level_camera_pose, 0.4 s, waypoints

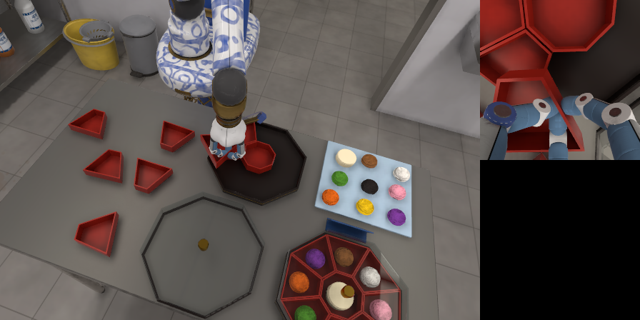R 14 673 479, 2 100 5, -11 5 -99, 0, tips 0 -8 143, 8 5 144, -6 1 143. Base. Camera 757, 6 83 56, 100 -7 0
R503668370502600505489505401000t500500500i500500500m500500500 B500500500

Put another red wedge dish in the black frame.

R509671361503600504480504402007t500515491i480488485m518491487
